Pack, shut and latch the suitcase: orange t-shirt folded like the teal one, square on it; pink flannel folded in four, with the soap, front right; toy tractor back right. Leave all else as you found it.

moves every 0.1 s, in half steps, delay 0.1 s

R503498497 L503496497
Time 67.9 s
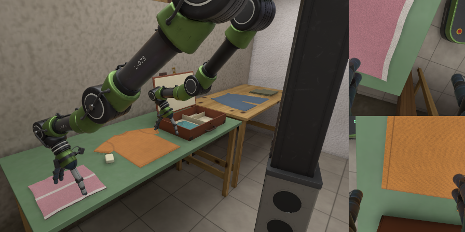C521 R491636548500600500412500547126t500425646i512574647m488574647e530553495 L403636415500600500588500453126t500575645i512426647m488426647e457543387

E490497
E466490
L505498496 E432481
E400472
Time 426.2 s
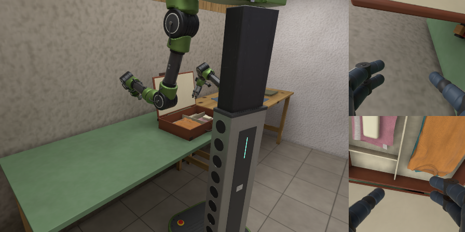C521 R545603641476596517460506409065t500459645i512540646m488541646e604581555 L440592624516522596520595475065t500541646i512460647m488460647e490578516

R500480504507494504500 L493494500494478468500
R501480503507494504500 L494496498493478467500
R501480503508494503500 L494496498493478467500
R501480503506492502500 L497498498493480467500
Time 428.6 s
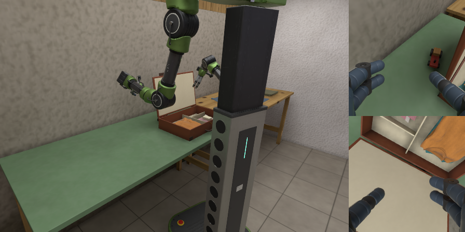C521 R543581646464587533480527406065t500459645i512540646m488541646e606581552 L442597616501562579600506493065t500541646i512460647m488460647e488577517

R503490499 L509502494493496489500
R501494498 L506500494497498493500
R501496498
hold
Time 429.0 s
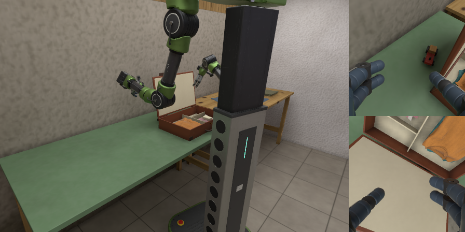C521 R543580646463587534481528406065t500459645i512540646m488541646e606581552 L443597615504564577600500495065t500541646i512460647m488460647e488577517

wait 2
R501502498 L501502498
R501510498e500510500 L501508498e499510502
R501522498e500522500 L501520498e499522502
R504534498e499538502 L501534498e499536502
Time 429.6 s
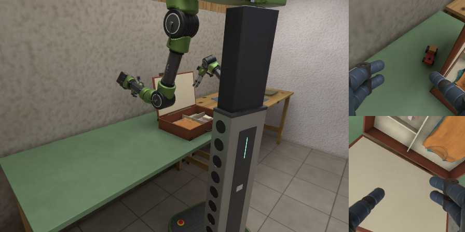C521 R543582646463587534481528406065t500459645i512540646m488541646e606582552 L443599615504564577600500495065t500541646i512460647m488460647e488578517

R503546499e500546500 L501546498e499546502
R503556499e502550497 L501556498e500550500
R501562498e503550495 L503560499e500550500
R501558498e502550497 L503558499e500550500
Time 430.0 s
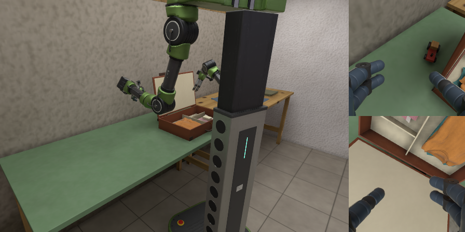C521 R543591646463587534481528406065t500459645i512540646m488541646e607590551 L443608615504564577600500495065t500541646i512460647m488460647e488586517

R502552497e501550498 L503552499e499550502
R501546498e499550502 L501546498e499550502
R501548498e499550502 L501548498e499550502
R501546498e499550502 L501546498e499550502
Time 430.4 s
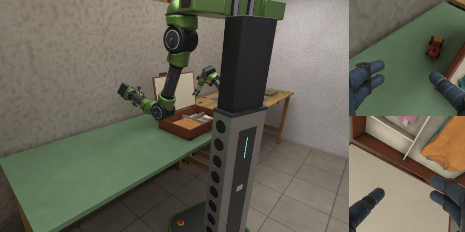C521 R543600646463587534481528406065t500459645i512540646m488541646e607599551 L443618615504564577600500495065t500541646i512460647m488460647e488595517

R501550498e500550500 L501550498e499550502
R501548498e499550502 L501546498e499550502
R501550498e500550500 L501548498e499550502
R503546499e499550502 L501546498e499550502
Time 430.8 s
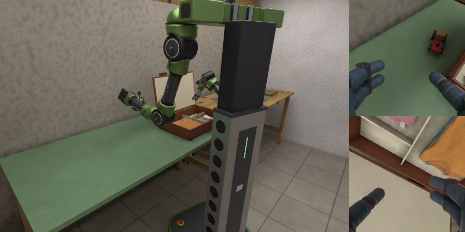C521 R543609646463587534481528406065t500459645i512540646m488541646e607608551 L443626615504564577600500495065t500541646i512460647m488460647e488604517

R503548499e499550502 L501548498e499550502
R503548499e499550502 L501548498e499550502
R501548498e499550502 L501548498e499550502
R501548498e499550502 L503548499e499550502
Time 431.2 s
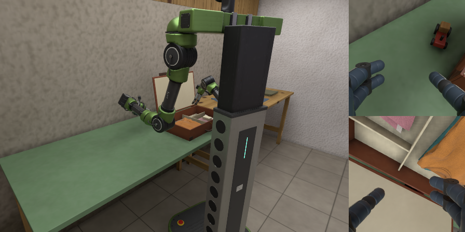C521 R543618646463587534481528406065t500459645i512540646m488541646e607616551 L443635615504564577600500495065t500541646i512460647m488460647e488612517

R501546498e499550502 L503546499e499550502
R501548498e500550500 L503548499e499550502
R501548498e500550500 L501546498e499550502
R501544498e498550503 L501542498e499550502
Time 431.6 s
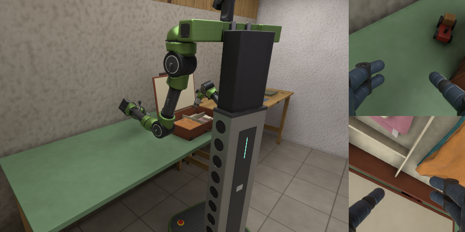C521 R543626646463587534481528406065t500459645i512540646m488541646e607625551 L443644615504564577600500495065t500541646i512460647m488460647e488621517

R501532498e496548507 L501532498e498546503
R501518498e496532507 L501518498e498532503
hold
hold
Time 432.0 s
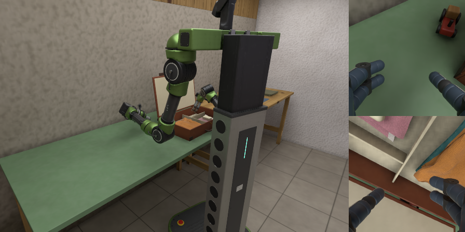C521 R543630646463587534481528406065t500459645i512540646m488541646e606631552 L443648615504564577600500495065t500541646i512460647m488460647e487627517

hold
L502500504
L504502509500502500500
L507502523500506500500
L509502534500508500500
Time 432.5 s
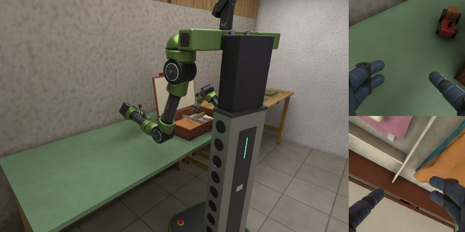C521 R543630646463587534481528406065t500459645i512540646m488541646e606631552 L444648617505564577600500494065t500541646i512460647m488460647e487627518

L512500545500512500500
L516502550500514500500
L518502554500514500500
L521504553500514500500
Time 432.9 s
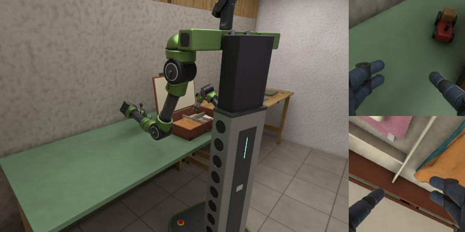C521 R543631646463587534481528406065t500459645i512540646m488541646e606631552 L446649625511564576599500486065t500541646i512460647m488460647e483624524

L522504552500514500500
L523504550500514500500
L525504549499514502500
L528504549499514502500
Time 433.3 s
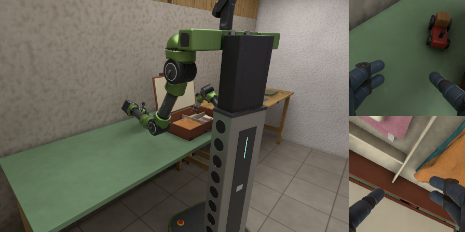C521 R543631646463587534481528406065t500459645i512540646m488541646e606631552 L450650635517564575598500478065t500541646i512460647m488460647e480621532

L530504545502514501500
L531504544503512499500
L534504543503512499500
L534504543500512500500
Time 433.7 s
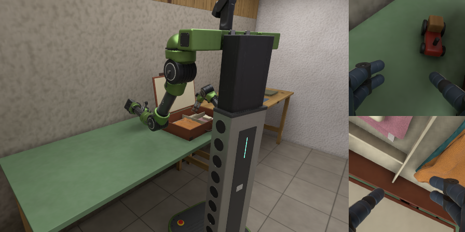C521 R543631646463587534481528406065t500459645i512540646m488541646e606631552 L455651643523564574595500470065t500541646i512460647m488460647e478617538

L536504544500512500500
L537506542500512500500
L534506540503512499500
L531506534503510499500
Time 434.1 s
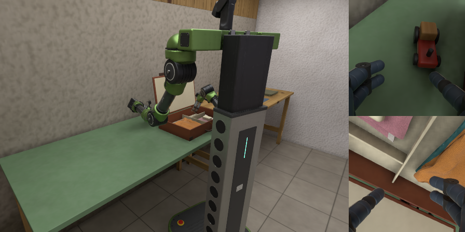C521 R543631646463587534481528406065t500459645i512540646m488541646e606631552 L461652651528564572593500463065t500541646i512460647m488460647e477613545

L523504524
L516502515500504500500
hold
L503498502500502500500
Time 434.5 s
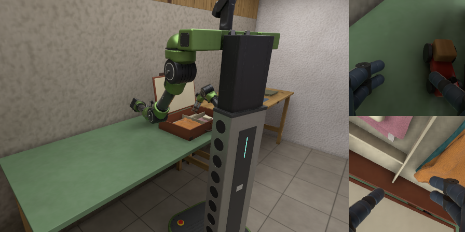C521 R543631646463587534481528406065t500459645i512540646m488541646e606631552 L465653654531563571592500460065t500541646i512460647m488460647e477611548

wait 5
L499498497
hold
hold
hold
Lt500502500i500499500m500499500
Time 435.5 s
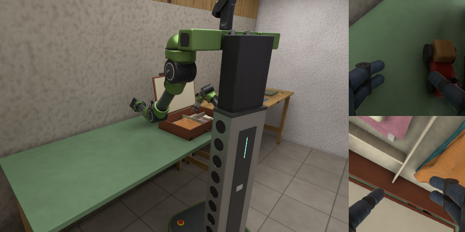C521 R543631646463587534481528406065t500459645i512540646m488541646e606631552 L464653654531563571592500460066t500542646i512459647m488459647e477610549

hold
L501496498t500503500i500497500m500497500
L500494500500502500500
L499492502500504500500t500504500i500496500m500496500
L500490504500506500500i500496500m500496500
L500490504t500504500i500496500m500496500
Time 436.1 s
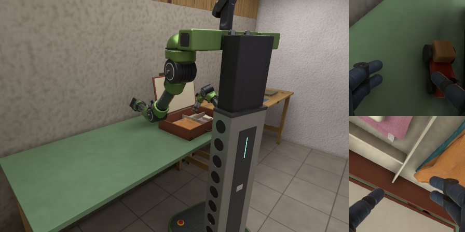C521 R543631646463587534481528406065t500459645i512540646m488541646e606631552 L464652655533563571591500458073t500546646i512456647m488456647e476609550

L501490506500506500500t500504500i500496500m500496500
L502492504500506500500t500504500i500495500m500496500
L502492504502506501500t500504500i500495500m500495500
L504494505500506500500t500504500i500495500m500495500
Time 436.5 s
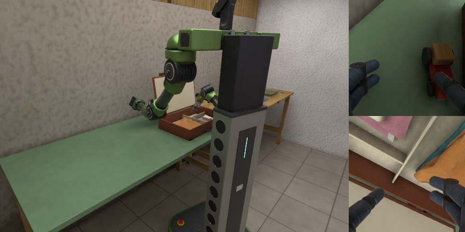C521 R543631646463587534481528406065t500459645i512540646m488541646e606631552 L464651656535563569589500455083t500550646i512451647m488451647e475607552

L504496505t500504500i500496500m500495500
L506496506500506500500t500505500i500496500m500495500
L507498504t500505500i500496500m500496500
L507498504502506501500t500505500i500495500m500495500
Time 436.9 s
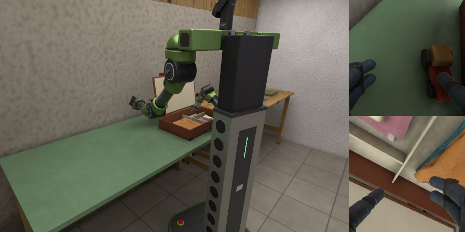C521 R543631646463587534481528406065t500459645i512540646m488541646e606631552 L465650657537563568588500452093t500556646i512446647m488445647e474605554

L510498504t500504500i500495500
L508498505501506498500t500505499i500495499m500495499
L510498506i500496499
L510498506501506498500t500505500i500495500m500495500
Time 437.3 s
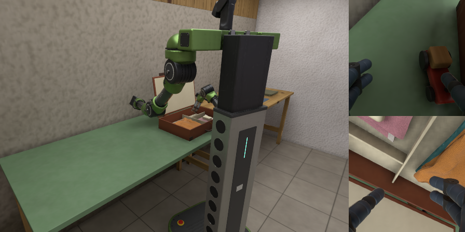C521 R543631646463587534481528406065t500459645i512540646m488541646e606631552 L466650658539562568586500450104t500561645i512440647m488440647e473603556

L512498508t500504500i500496500m500496500
L510498506502506501500m500497500
L510498506t500504500i500497500m500496500
L510498506500506500500t500504500i500496500m500496500
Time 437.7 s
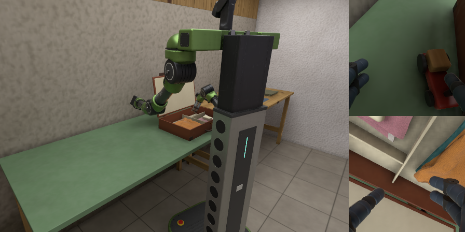C521 R543631646463587534481528406065t500459645i512540646m488541646e606631552 L468650660542562567585500447112t500565645i512436647m488436647e473601558

L511500505t500505500i500495500m500495500
L511502505500504500500t500501500i500498500m500499500
L511506505t500504500i500496500m500496500
L512508503
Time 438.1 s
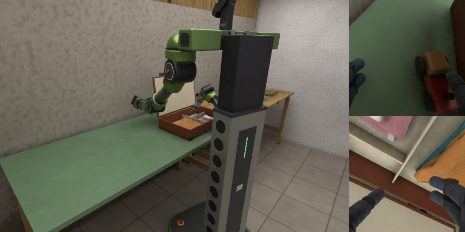C521 R543631646463587534481528406065t500459645i512540646m488541646e606631552 L470651661543562566583500445121t500570645i512431647m488431646e473599560

L511508502500502500500
L511508502t500503500i500497500m500497500
L509508501500504500500i500498500
L509508501t500501500i500499500m500499500
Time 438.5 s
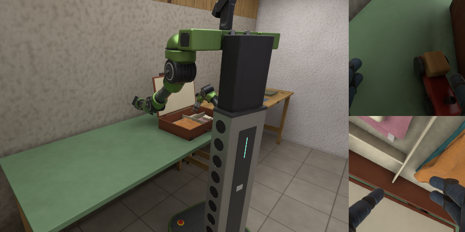C521 R543631646463587534481528406065t500459645i512540646m488541646e606631552 L472653662544562565583500444126t500574645i512427646m488427646e473597562

L509506501t500501500i500499500m500499500
L507506500
L506502499
L503500499
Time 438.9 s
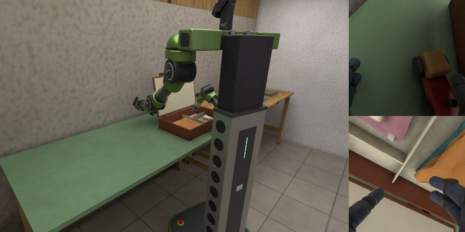C521 R543631646463587534481528406065t500459645i512540646m488541646e606631552 L473654662545562565582500443126t500575645i512426646m488426646e473596563

hold
L501498498
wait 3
L502502497
L502504497
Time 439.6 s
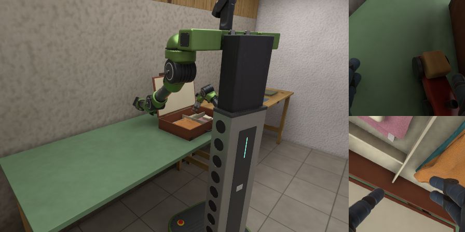C521 R543631646463587534481528406065t500459645i512540646m488541646e606631552 L473654662545562565582500443126t500575645i512426646m488425646e473596563

L505508496
L505510496503500499500
L505512496
L505512496
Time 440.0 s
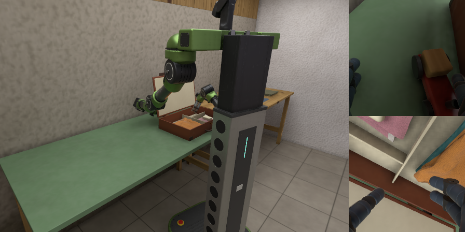C521 R543631646463587534481528406065t500459645i512540646m488541646e606631552 L473656662545561565582500443126t500575645i512426646m488425646e473596563

L504512498
L504514498
L502514497
L499496497t500498501
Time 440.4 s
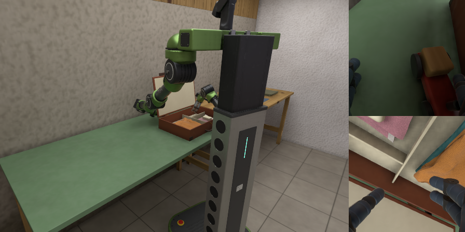C521 R543631646463587534481528406065t500459645i512540646m488541646e606631552 L474658662545561565582500443126t500577644i512426646m488425646e473594565

L498494496
Lt500496502
hold
hold
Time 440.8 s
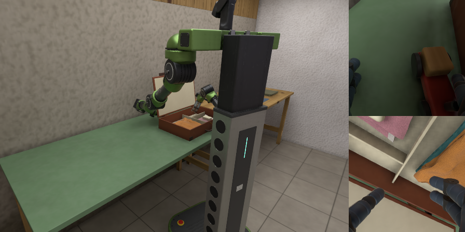C521 R543631646463587534481528406065t500459645i512540646m488541646e606631552 L474658662545561565582500443126t500575646i512426646m488425646e473595564

hold
hold
L503498495
L506500494500502500500
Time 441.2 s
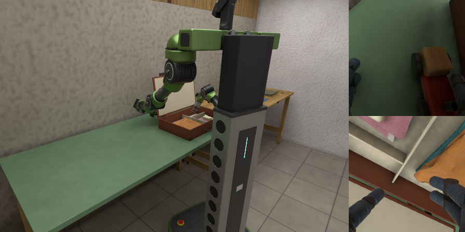C521 R543631646463587534481528406065t500459645i512540646m488541646e606631552 L474657662545561565582500443126t500574646i512426646m488425646e473596563

L507502493t500501500
L506504494
L505508496
L504510498
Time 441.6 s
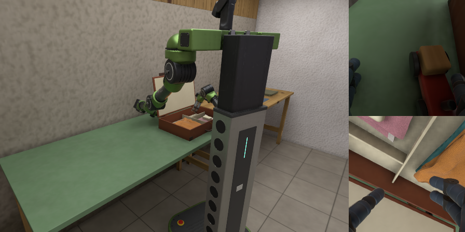C521 R543631646463587534481528406065t500459645i512540646m488541646e606631552 L475659662545561565582500443126t500575646i512426646m488425646e474596563

L503510499t500500499
L501508498
hold
hold
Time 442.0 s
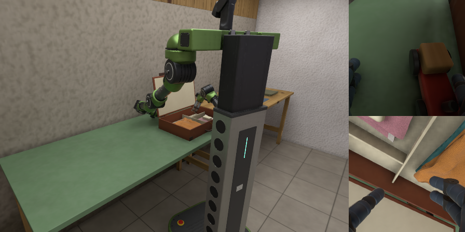C521 R543631646463587534481528406065t500459645i512540646m488541646e606631552 L475660662546561565582500443126t500576645i512426646m488425646e473594565

hold
Lt500499501
Lt500498501i500503500m500503500
Lt500494502i500504501m500504501
Lt500488504i500508503m500508503
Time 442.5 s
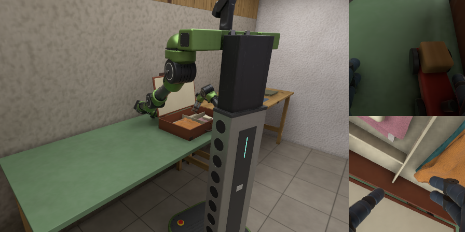C521 R543631646463587534481528406065t500459645i512540646m488541646e606631552 L475660662545561565582500443126t500575645i512427647m488427646e473594565

Lt500484505i500510504m500511504
Lt500503499i500502499m500502499
Lt500504499i500498499m500498499
Lt500499500i500501500m500500499
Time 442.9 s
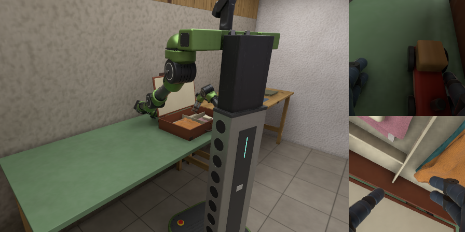C521 R543631646463587534481528406065t500459645i512540646m488541646e606631552 L475661662545561565582500443115t500567648i512435649m488435649e473594565

Lt500487502i500508502m500508502
Lt500503498i500499499m500499499
Lt500504498i500498499m500499499
Lt500499500i500501500m500502500
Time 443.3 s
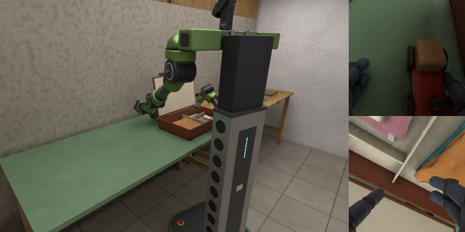C521 R543631646463587534481528406065t500459645i512540646m488541646e606631552 L475661662545561565582500443111t500564648i512436649m488436648e473594565

Lt500489502i500508501m500509501
Lt500502498i500498498m500499499
Lt500503499i500497499m500498499
Lt500498500i500501500m500502500
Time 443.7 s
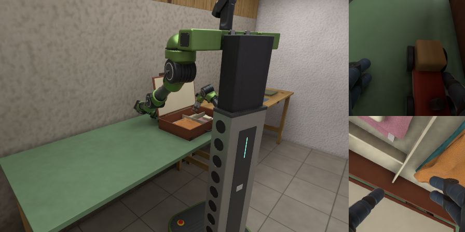C521 R543631646463587534481528406065t500459645i512540646m488541646e606631552 L475661662545561565582500443107t500563647i512438648m488439648e473594565

Lt500488501i500509501m500509501
Lt500502498i500499499m500499499
Lt500503499i500498499m500499499
Lt500505497i500498498m500496498
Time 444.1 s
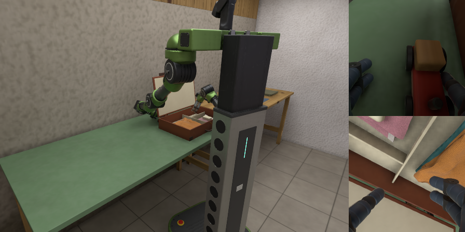C521 R543631646463587534481528406065t500459645i512540646m488541646e606631552 L475661662545561565582500443102t500560647i512440648m488441648e473594565

Lt500499500i500501500m500501500
Lt500501499i500500499m500499499
Lt500500499i500500499
Lt500498500i500502500m500502500
hold
Lt500492501i500506501m500507501
Lt500498500i500501500m500501500
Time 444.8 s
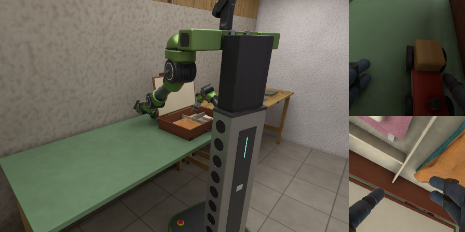C521 R543631646463587534481528406065t500459645i512540646m488541646e606631552 L475661662545561565582500443102t500560646i512440647m488441647e473594565

Lt500493501i500505501m500505501
Lt500501500i500499500m500499500
Lt500495500i500504500m500504500
Lt500490500i500508500m500508500
Lt500484500i500512500m500512500
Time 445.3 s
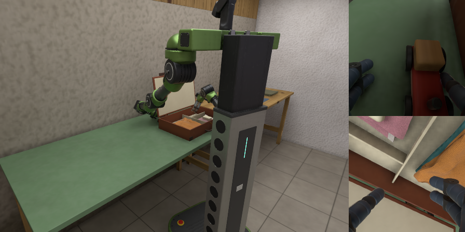C521 R543631646463587534481528406065t500459645i512540646m488541646e606631552 L475661662545561565582500443092t500554646i512445647m488446647e473594565

Lt500504499i500498499m500497499
Lt500511499
hold
Lt500505500
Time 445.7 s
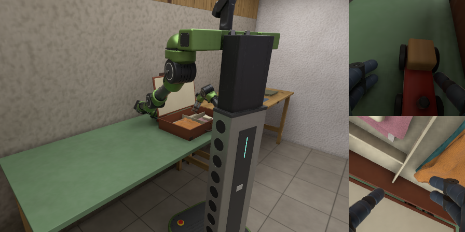C521 R543631646463587534481528406065t500459645i512540646m488541646e606631552 L475661662545561565582500443091t500555646i512447647m488447647e473594565

hold
Lt500497500i500502500m500502500
Lt500496500i500504500m500504500
Lt500499499i500502500m500502500
Lt500496500i500504500m500504500
Lt500497500i500502500m500502500
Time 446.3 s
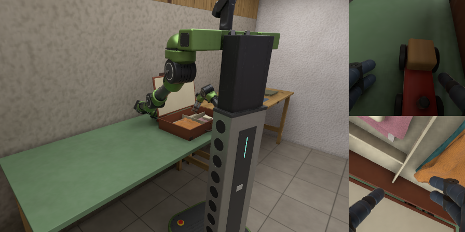C521 R543631646463587534481528406065t500459645i512540646m488541646e606631552 L475661662545561565582500443090t500554645i512448646m488448646e473594565

Lt500496500i500504500m500504500
Lm500503500
Lt500497500i500503500m500503500
Lt500491500i500507500m500508500
Lt500497500i500503500m500503500
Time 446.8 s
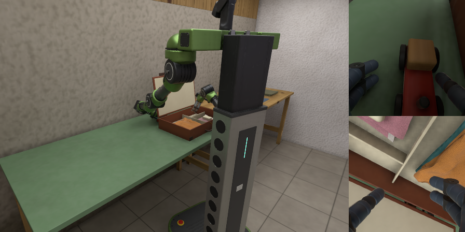C521 R543631646463587534481528406065t500459645i512540646m488541646e606631552 L475661662545561565582500443079t500548645i512453646m488453646e473594565

Lt500501500i500500501m500499500
Lt500503500i500498500
Li500498500
hold
hold
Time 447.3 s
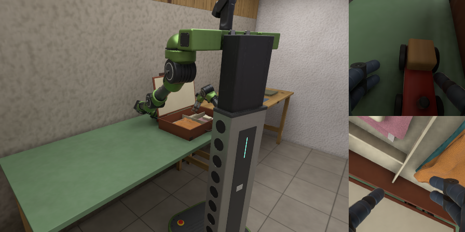C521 R543631646463587534481528406065t500459645i512540646m488541646e606631552 L475661662545561565582500443079t500548645i512453647m488452646e473594565

hold
hold
L503496495
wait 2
L502498497
hold
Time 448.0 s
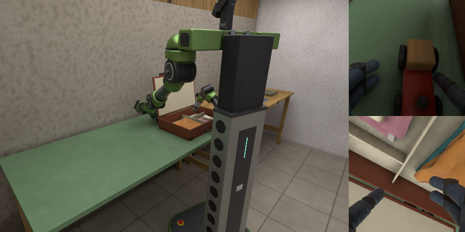C521 R543631646463587534481528406065t500459645i512540646m488541646e606631552 L475660662545561565582500443079t500548645i512453647m488452646e473595564

hold
L502498494499500502500t500498500i500502500m500502500
L502498489t500494500i500505500m500505500
L501500487t500498500i500502500m500502500
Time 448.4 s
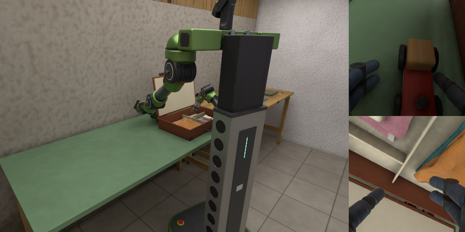C521 R543631646463587534481528406065t500459645i512540646m488541646e606631552 L475661661545562564582500443075t500546645i512454646m488454646e474596563

L500498486t500493500i500506500m500506500
L500500486500498500500t500497500i500503500m500504500
L499500487t500495500i500504500m500505500
L499500490t500488499i500509500m500510500
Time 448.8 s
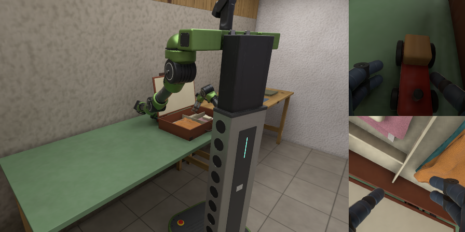C521 R543631646463587534481528406065t500459645i512540646m488541646e606631552 L475661659545562565582500443066t500541645i512458647m488459646e475600561

Lt500501500i500501500m500501500
Lt500503500
Lt500503500i500499500m500499500
Li500501500
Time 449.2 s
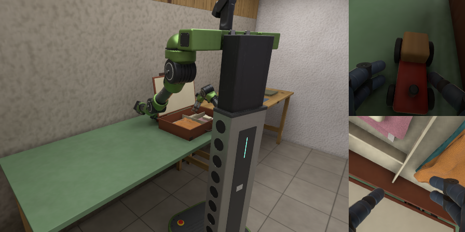C521 R543631646463587534481528406065t500459645i512540646m488541646e606631552 L475661659544562565582500443061t500540645i512461647m488462646e475600560

Lt500496500i500504500m500504500
Lt500496500
Lt500497500
Lt500494500i500505500m500504500
Lt500497500i500503500
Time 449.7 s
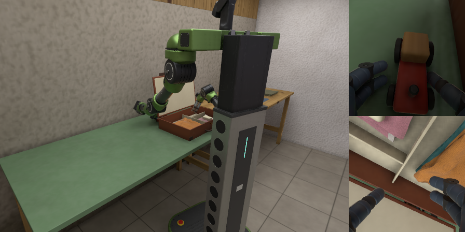C521 R543631646463587534481528406065t500459645i512540646m488541646e606631552 L475661659545562565582500443054t500535645i512465647m488465646e475600560

Lt500497500
Lt500491498i500507499m500507499
Lt500486497i500511498m500510498
Lt500484496i500513498m500512498
